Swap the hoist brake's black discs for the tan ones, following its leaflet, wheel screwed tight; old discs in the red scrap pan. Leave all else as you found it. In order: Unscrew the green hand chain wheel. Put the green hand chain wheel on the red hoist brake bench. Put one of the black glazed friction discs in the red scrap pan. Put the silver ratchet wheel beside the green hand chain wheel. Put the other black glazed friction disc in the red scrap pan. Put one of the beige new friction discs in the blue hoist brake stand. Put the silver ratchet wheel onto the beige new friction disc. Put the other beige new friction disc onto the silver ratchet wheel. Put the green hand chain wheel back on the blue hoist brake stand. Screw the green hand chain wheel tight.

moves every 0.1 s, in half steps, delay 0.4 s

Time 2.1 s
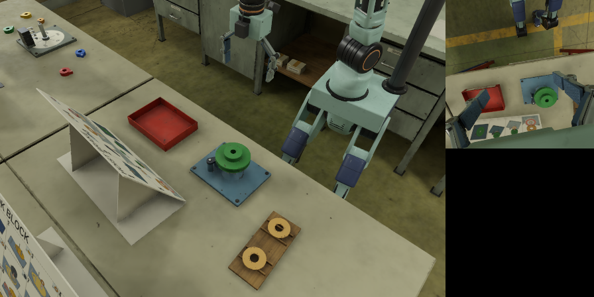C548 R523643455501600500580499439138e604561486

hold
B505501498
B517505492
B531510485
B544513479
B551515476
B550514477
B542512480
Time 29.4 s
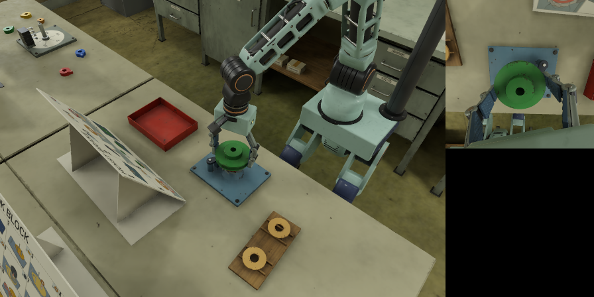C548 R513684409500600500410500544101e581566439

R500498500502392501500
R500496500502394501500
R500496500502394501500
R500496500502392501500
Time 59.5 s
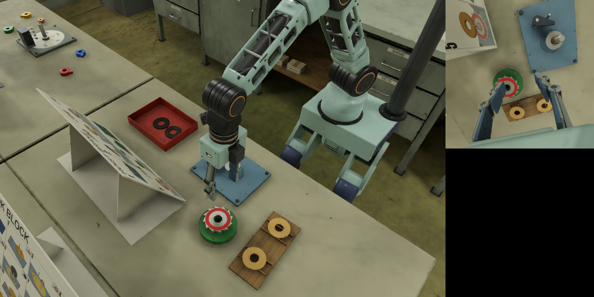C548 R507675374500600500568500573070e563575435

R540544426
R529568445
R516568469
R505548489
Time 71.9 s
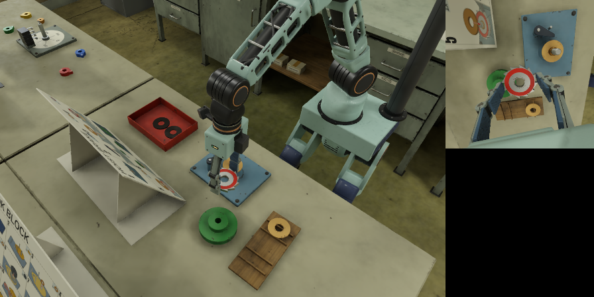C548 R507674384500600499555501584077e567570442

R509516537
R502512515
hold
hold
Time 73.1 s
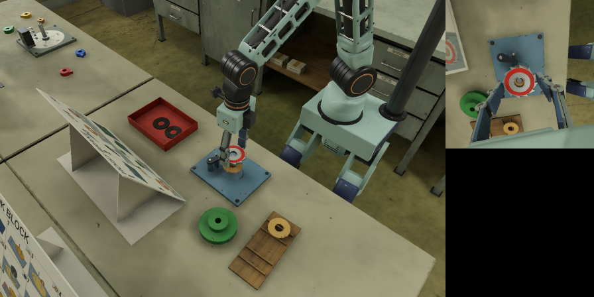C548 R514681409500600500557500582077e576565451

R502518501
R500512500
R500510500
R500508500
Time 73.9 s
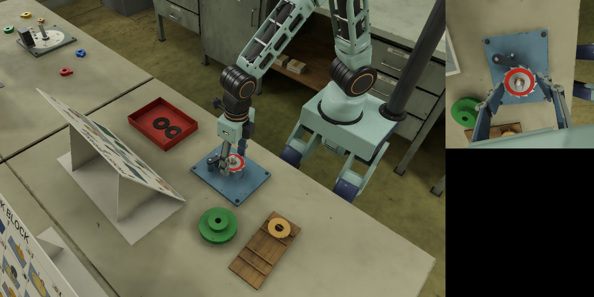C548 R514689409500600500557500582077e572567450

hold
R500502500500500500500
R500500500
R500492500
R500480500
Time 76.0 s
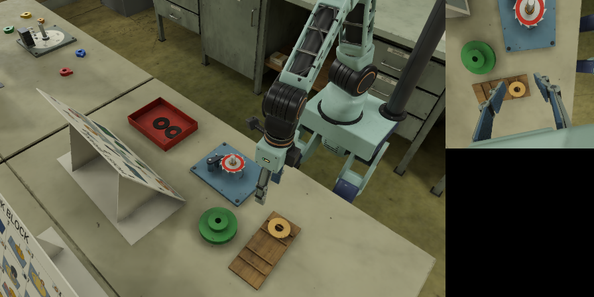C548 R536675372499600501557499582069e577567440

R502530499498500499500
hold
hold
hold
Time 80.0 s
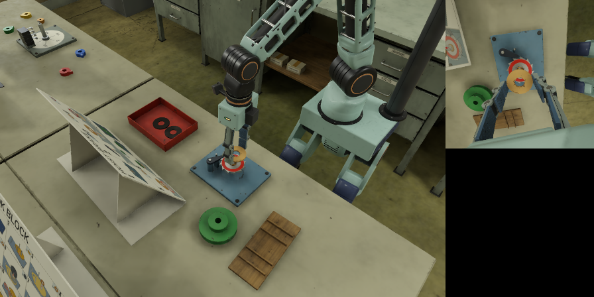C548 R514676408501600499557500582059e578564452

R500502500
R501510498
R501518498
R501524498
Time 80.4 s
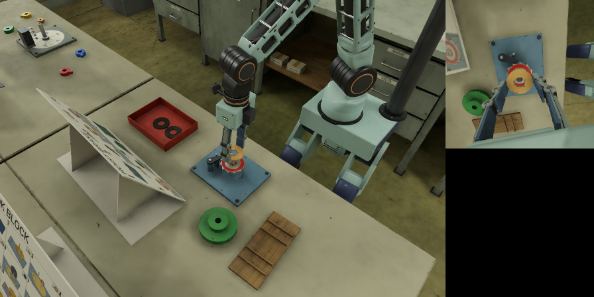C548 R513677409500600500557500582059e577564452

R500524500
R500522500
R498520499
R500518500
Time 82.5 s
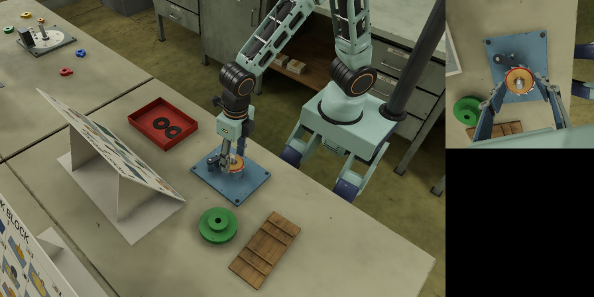C548 R513687409500600500557500582068e572566450

R480480418500520500540
R477490405500530500540
R478498403500536500540
R475500398498538499540
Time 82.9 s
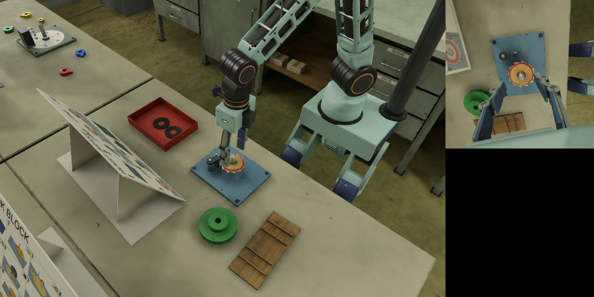C548 R513677406500600500559500580068e576565451

R474506400498538499534
R476516403498538499500
R480536416498536501500
R485560438499536502500
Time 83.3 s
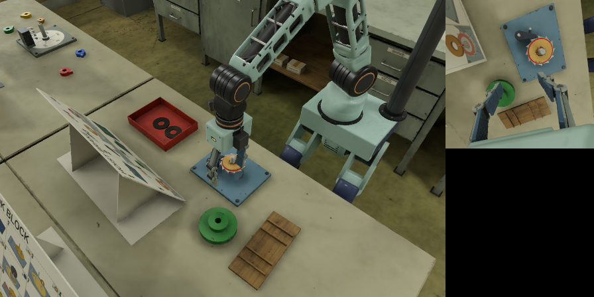C548 R508675385500600501576500564091e568570442

R491564463498532501500
R496552483498526501500
R499528498498516501500
R499510502
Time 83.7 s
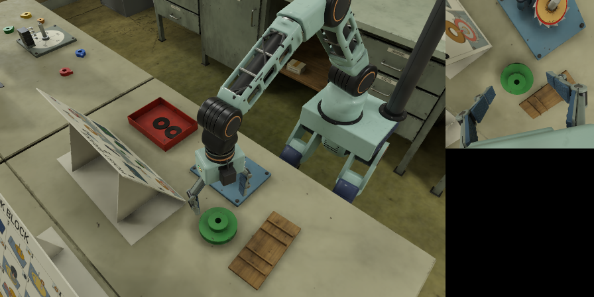C548 R503681366501600501592499540118e559579428

R499504502
hold
hold
R501520498
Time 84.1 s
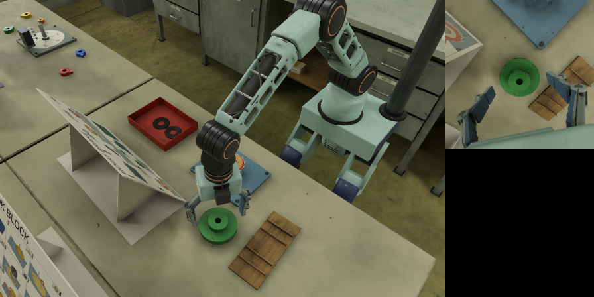C548 R502690362500600500597500524118e556585422

R501540496
R499542496
R499532498
R500524500
R502518501
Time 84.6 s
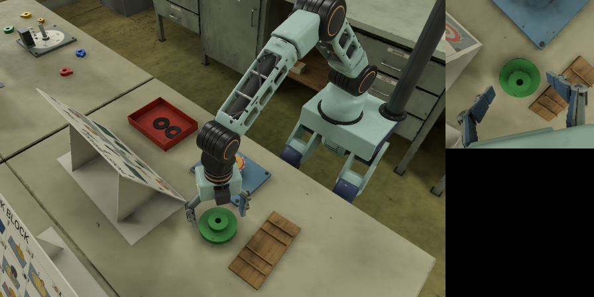C548 R502692362500600500597500524118e556585422

R500512500
R500506500
R500504500
R500502500500500500466
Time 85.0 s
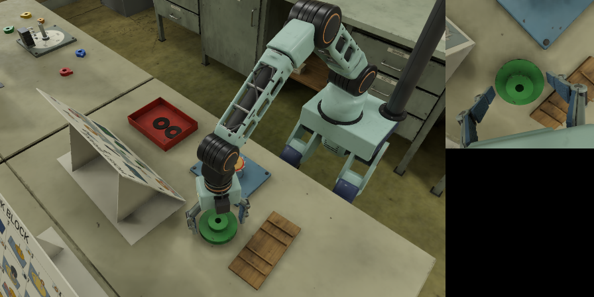C548 R502700362500600500597500525118e554588420

hold
hold
hold
hold
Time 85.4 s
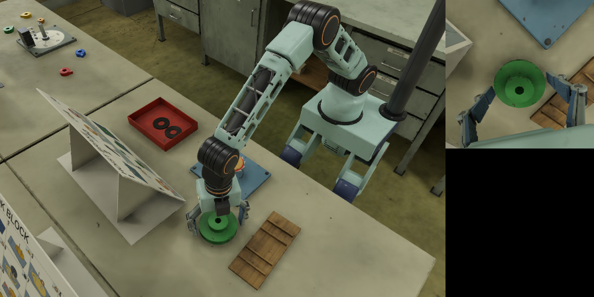C548 R502701362500600500597500525118e553588420

hold
R500498500
R500492500
R500484500
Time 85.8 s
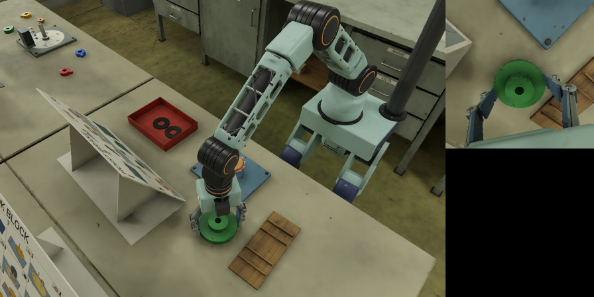C548 R502701362500600500597500525101e553589420

R500476500
R500468500
R500456500
R500436500500498500500
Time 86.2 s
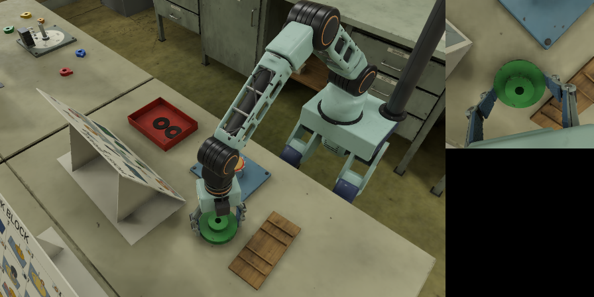C548 R502701362500600500597500525101e553588420

R501428502500484500500
R502428507499470502500
R504432517499466502500
R505432528500464500500
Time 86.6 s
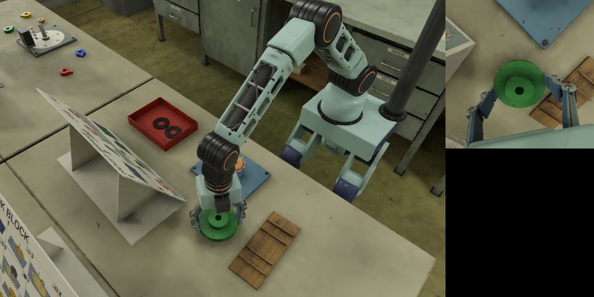C548 R503697362500600500597500525101e555587421

R511442544500464500500
R515456555500464500500
R516470564502464501500
R516482566502464501500
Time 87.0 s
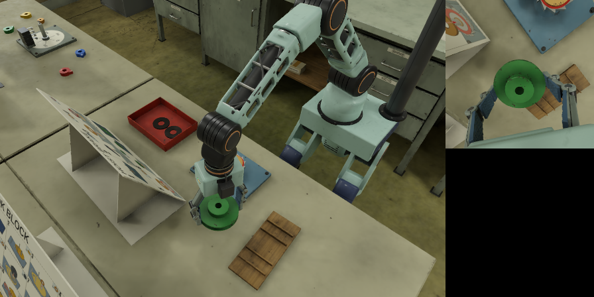C548 R503683363500600500591500542101e558582426

R517490569500464500500
R517492570500464500500
R517492569502464501500
R517492569502464499500
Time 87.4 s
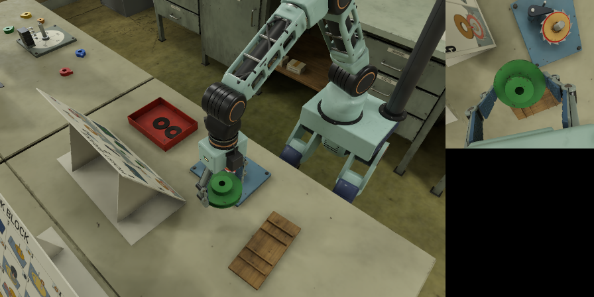C548 R505675375500600500576500565101e562575435

R515492568502464501500
R516494566502466501500
R515496562502466501500
R513500553502464501500
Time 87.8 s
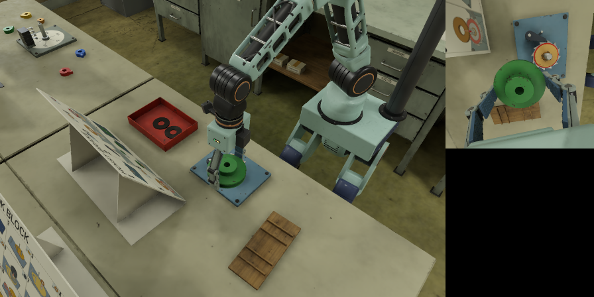C548 R509675390500600499555501584101e569569445

R509504537501464498500
R505504520500466500500
R502500507502480501500
hold
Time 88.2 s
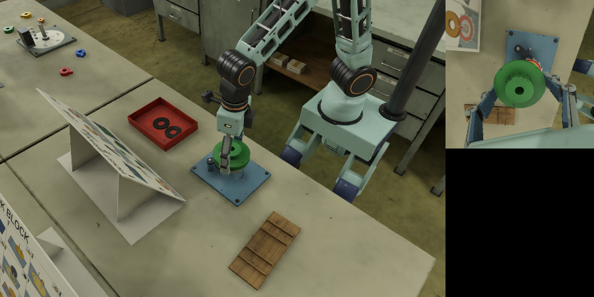C548 R512675404500600500530500595101e575565451

R500492500500500500500
hold
hold
R502498501
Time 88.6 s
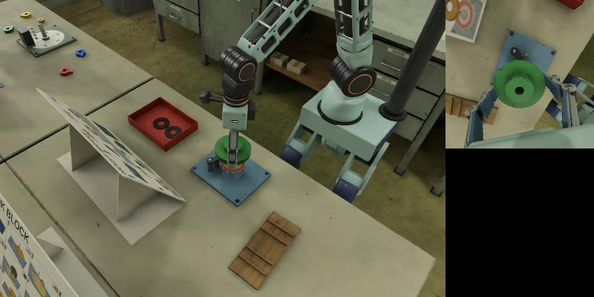C548 R513678409500600500507500600101e576565453

R504506501
R502510501
R500508500
R500506500
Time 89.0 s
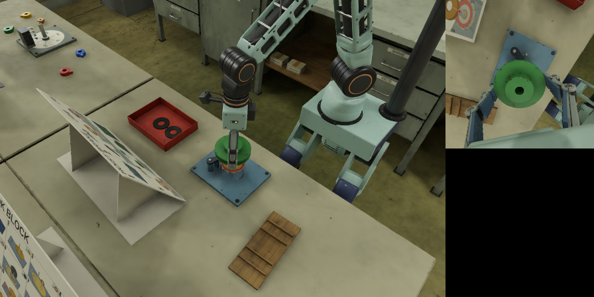C548 R513678409500600500507500600101e576565453

R502504501
R502502501
R500500500
hold
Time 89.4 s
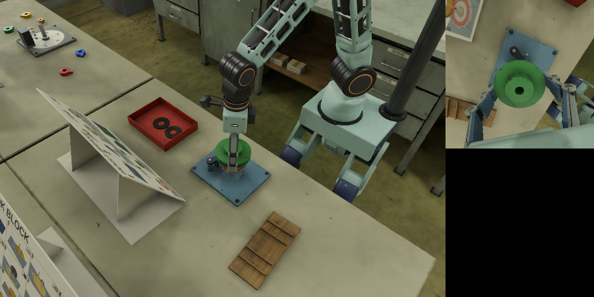C548 R513681409500600500507500600101e575565453

hold
R500496500500542500500
R500498500498586499500
R500498500498602499500
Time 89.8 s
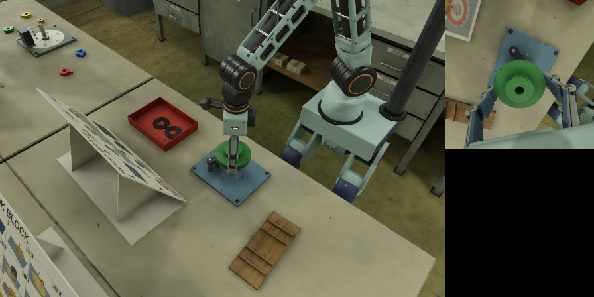C548 R513683409500600500507500600101e574566453

R500498500498600499500
R500498500498604499500
R500498500498604499500
R499498502498600499500
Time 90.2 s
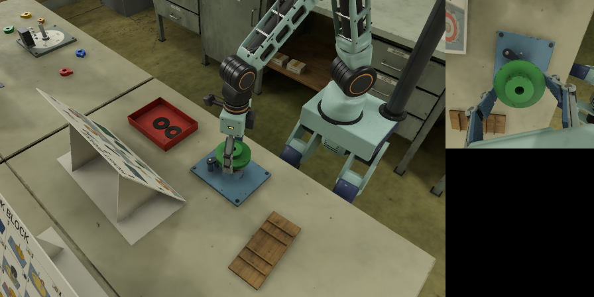C548 R513683409500600500539500592101e574565452

R501498502498604501500
R501498502498602499500
R501498502500602500500
R501498502500602500500
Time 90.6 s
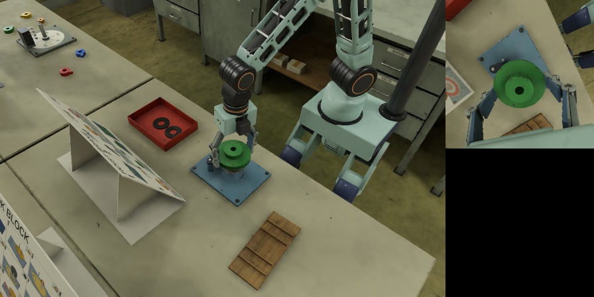C548 R513683409500600500592500539101e575565449

R501498502498602499500
R501498502498602499500
R502498501498600499500
R504498501498604499500
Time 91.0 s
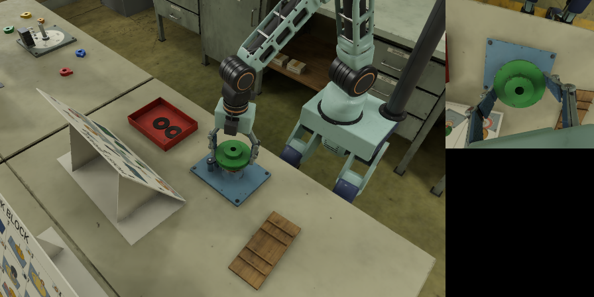C548 R513683409500600500593500463101e576565448

R504498501496602499500
R504498501496602499500
R502498501496600499500
R502498499496602501500
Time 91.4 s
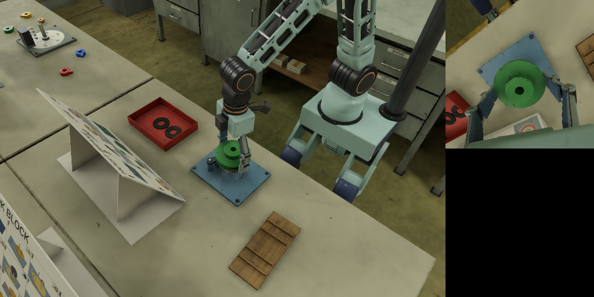C548 R513683409500600501540501408101e577565445

R502498499496604501500
R502498499496602501500
R502498499497600503500
R502498499497602503500
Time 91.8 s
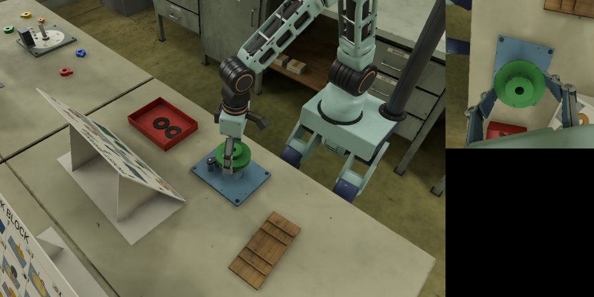C548 R513684409500600501465501406101e578566443

R501498498497600503500
R501498498499602504500
R501498498499600502500
R501498498499586502500
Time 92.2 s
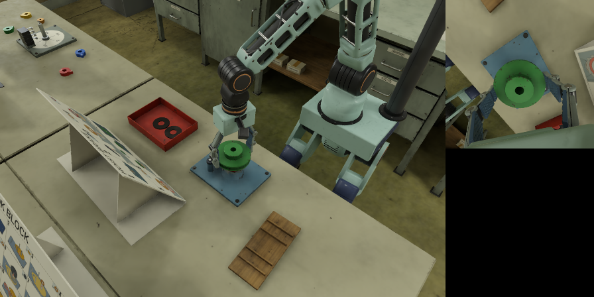C548 R513684410501600501409502459101e579566441

R499506498499566502512
R499506498499536502500
hold
hold
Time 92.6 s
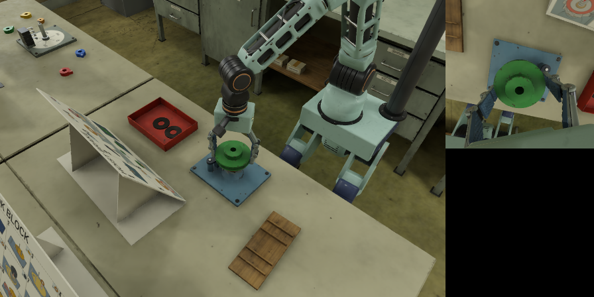C548 R513684410501600500406501533101e580566439

R502500501500492500500
R500500500502456501500
R499500502502418501500
R500500500500400500500
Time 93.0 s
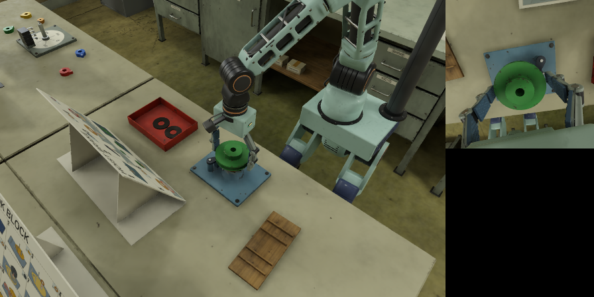C548 R513684409500600500421501561113e581566438

R500500500500396500500
R500500500499398502500
R500500500500396500500
R502498501502398501500
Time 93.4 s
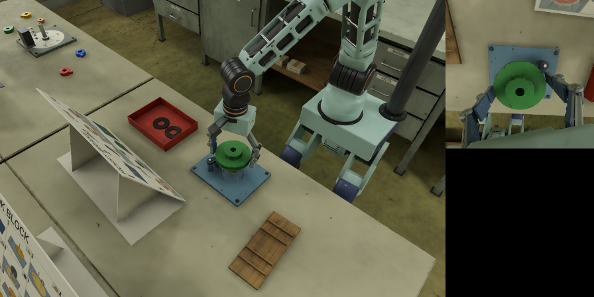C548 R513685409500600500406500533113e580566439

R500500500502400501500
R500500500500398500500
R500500500500398500500
R500500500500400500500
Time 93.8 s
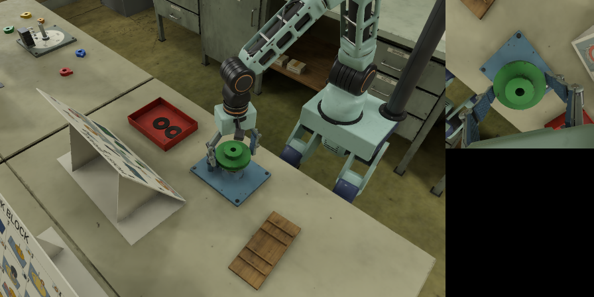C548 R513685409500600500410500456113e579566441

R501500498502398501500
R500500500502396501500
R500500500500396500500
R500500500500396500500
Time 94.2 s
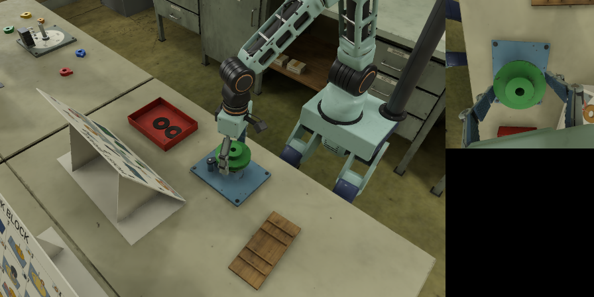C548 R513684409500600500467500406113e578566444

R500500500502400501500
R502500501502396501500
R500500500500396500500
R499500502500396500500
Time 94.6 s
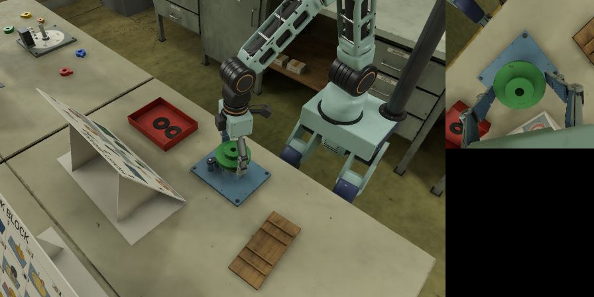C548 R513684409500600500543500410113e577566445

R500500500502398501500
R500500500502398501500
R500500500500400500500
R500500500500400500500
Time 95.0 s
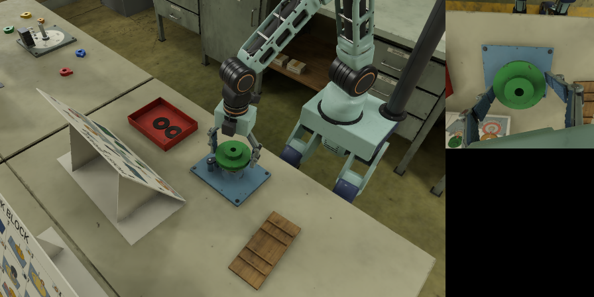C548 R513684409500600500594500466113e576566447

R500500500500396500500
R500500500500398500500
R500500500501402502500
R500500500501418502500
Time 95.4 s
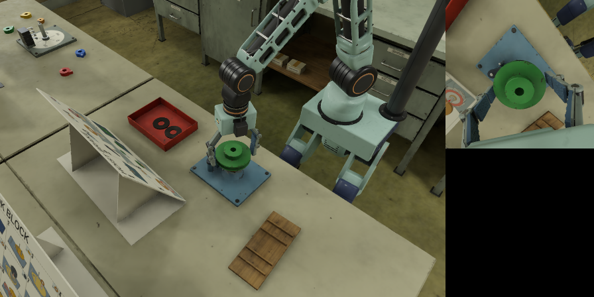C548 R513684409500600500591500541113e575566449

R500500500500436500500
R500500500500466500500
R500500500500488500500
hold
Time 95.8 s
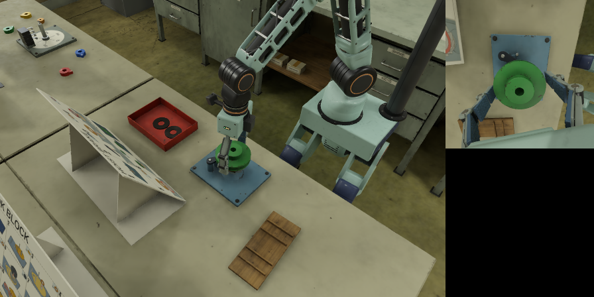C548 R513684409500600500536500593113e573566451

R500500500500502500471
hold
hold
hold
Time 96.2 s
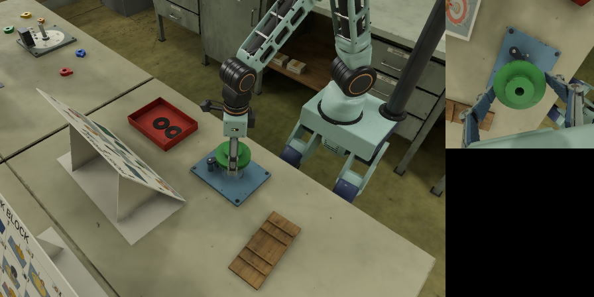C548 R513684409500600500505500600113e573566452

hold
hold
hold
hold
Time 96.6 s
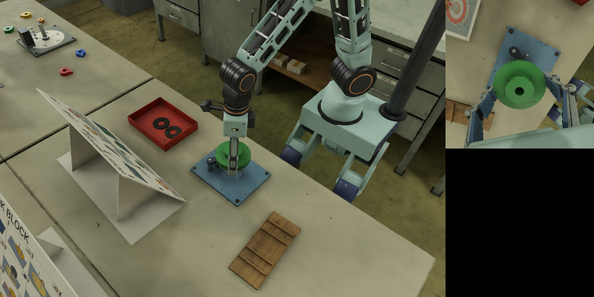C548 R513684409500600500506500600101e573566452

R500500500498542499500
R500500500498586499500
R500500500498602499500
R500500500498604499500
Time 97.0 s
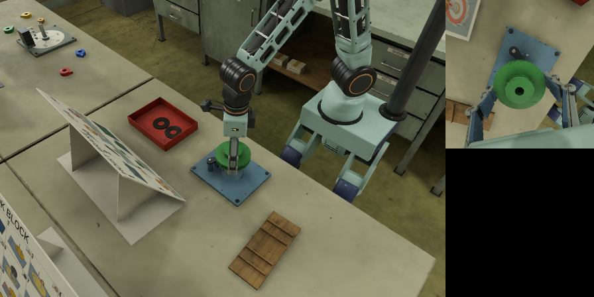C548 R513684409500600500506500600100e573566452

R500500500498602499500
R500500500498602499500
R500500500498604499500
R499500502498602499500
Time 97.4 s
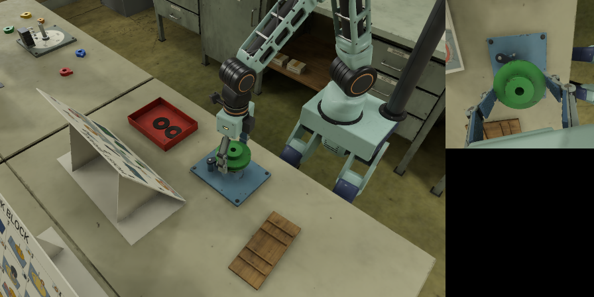C548 R513684409500600500562500578100e574566451

R499500502500602500500
R499500502500604500500
R502500501500602500500
R502500501498602499500
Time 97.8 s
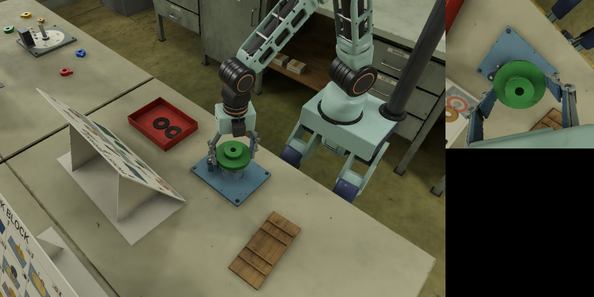C548 R513685409500600500599500512100e575566449

R502500501498602499500
R502500501498602499500
R502500501498602499500
R502500501496604499500
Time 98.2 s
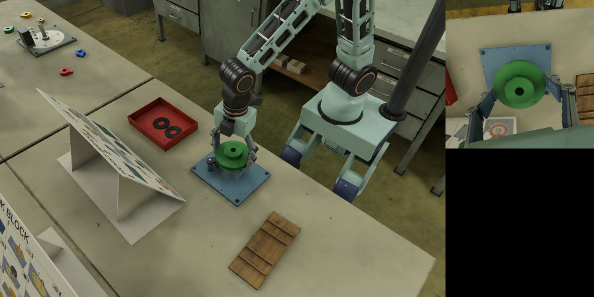C548 R513685409500600500579500439100e576566446

R502500501496604499500
R502500501496600499500
R502502501496602501500
R502502499496602501500
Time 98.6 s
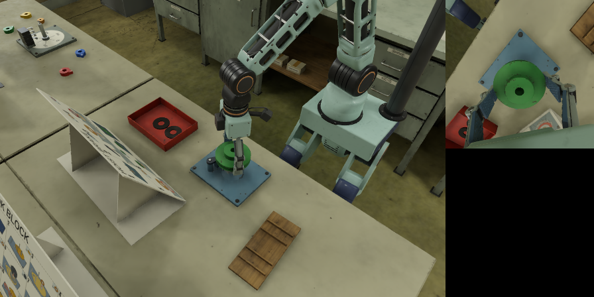C548 R513685409500600501512501401100e577566444

R502502499496604501500
R502502499497604503500
R501502498497602503500
R501502498497604503500
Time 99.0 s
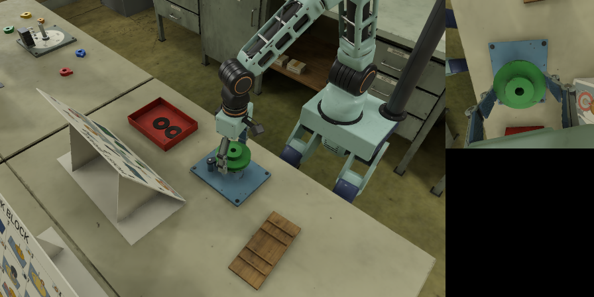C548 R513685409501600501440502420100e578566442

R501502498499602504500
R501502498499600502500
R501502498499586502500
R501502498499564502513
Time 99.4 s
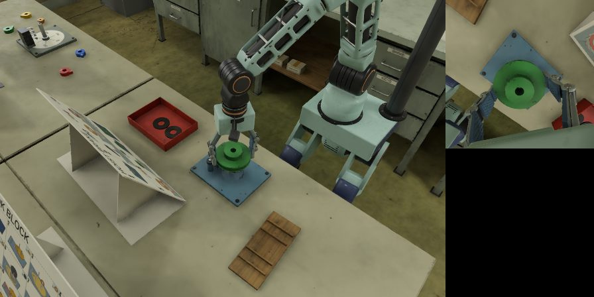C548 R513685410501600500401501486100e579566439

R499502498502536501500
R500500500502512501500
hold
R500500500499492502500
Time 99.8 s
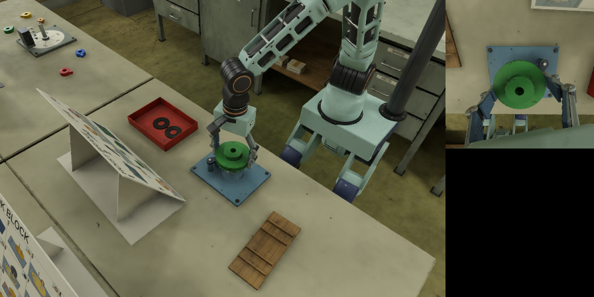C548 R513685410501600499415501552101e581566437

R500500500500456500500
R500500500500418500500
R499500502500400500500
R500500500502398501500
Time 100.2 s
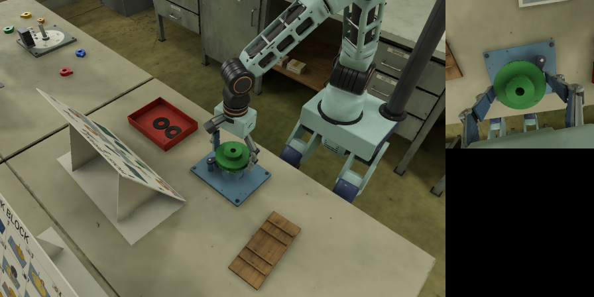C548 R513685409500600500420500560113e581567436

R500500500502398501500
R500500500500398500500
R500500500500398500500
R500498500500398500500
